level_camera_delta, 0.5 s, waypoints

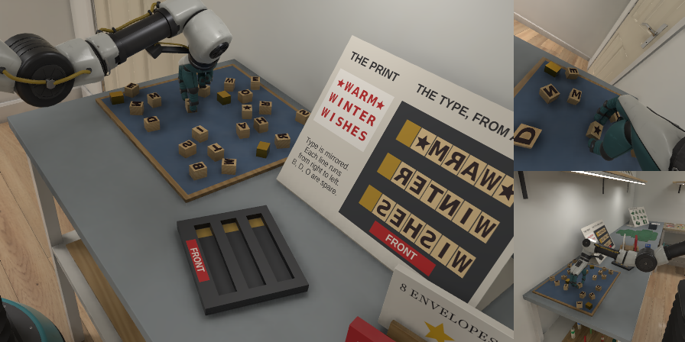R -112 601 1046, 0 100 1, -30 -1 95, 34, tips 15 23 125, 24 72 125, 6 72 125, -10 40 66, -21 39 60. Base. Camera 635, 4 60 80, 100 -6 0

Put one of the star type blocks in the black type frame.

R500500500500500500487t500509500i500493500m500493500r500499500l500500500 B500500500
